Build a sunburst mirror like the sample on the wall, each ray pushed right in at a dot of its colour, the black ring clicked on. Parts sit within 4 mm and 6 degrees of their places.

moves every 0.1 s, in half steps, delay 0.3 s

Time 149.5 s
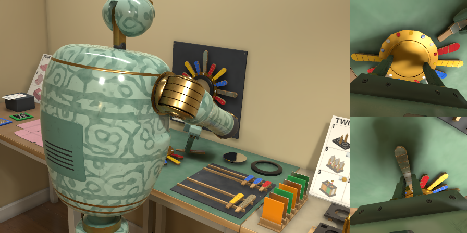C518 R519658627474597502493500400017e546601555 L487658628500600500553500415080e427566648

R487500501
R484500501
R477500499
R473498500
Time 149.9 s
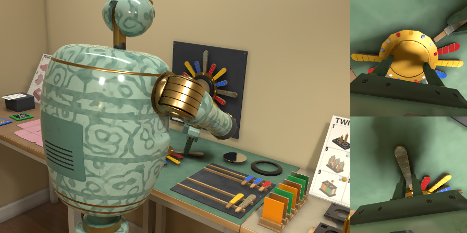C518 R517661627474597502493500400017e544602555 L487658628500600500553500415080e427566648

R469498501
R477498502
R484500501
R489500499
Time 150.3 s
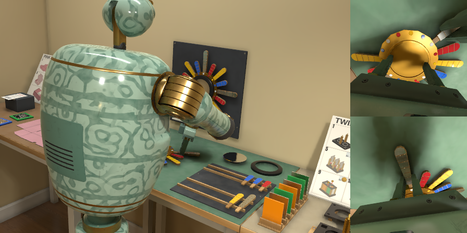C518 R513661628474597502493500400017e543602556 L487658628500600500553500415080e427566648

hold
R497498500500500500510
R497498500500500500507
hold
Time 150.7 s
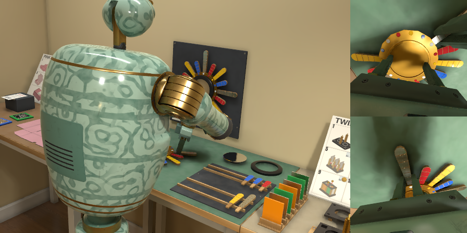C518 R510661628475597502493500400017e541603557 L487658628500600500552500415080e427566648

hold
R500496500
R501484499
R504470496
